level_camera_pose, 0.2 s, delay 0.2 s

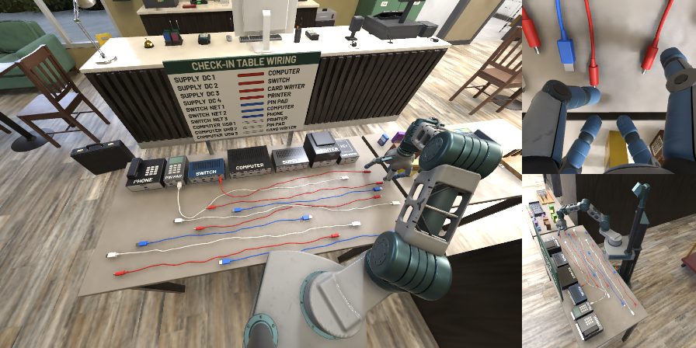R 608 673 492, 17 99 3, 57 -12 81, 38, tips 0 -28 157, 93 0 157, 0 28 157, -28 0 157. Base. Head 16 54. Camera 720, 0 81 59, 100 0 0
R652668373517599503557488581038t500500500i500500500m500500500r500500500 B500500500 E500500

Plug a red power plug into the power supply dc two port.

R636665378504600500558497581038t500501500
